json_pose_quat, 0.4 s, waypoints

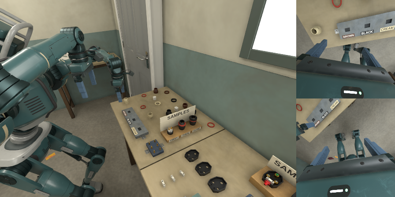R 352 -12 331, 0 0 -100, 0 -100 0, 110. L 430 219 153, 1 0 -100, -1 -100 0, 110. Base. Camera 612 -566 598, -2 85 -53, 100 -3 -8
{"right": {"position": [0.352, -0.012, 0.331], "rotation": [0.000, -1.000, 0.000, 0.000], "gripper": 0.110}, "left": {"position": [0.430, 0.219, 0.153], "rotation": [0.000, -1.000, 0.004, -0.005], "gripper": 0.110}, "base": [0.000, 0.000, 0.000]}

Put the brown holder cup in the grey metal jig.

{"left": {"position": [0.431, 0.219, 0.153], "rotation": [0.004, -1.000, 0.004, -0.005]}, "base": [0.040, -0.004, 0.068]}
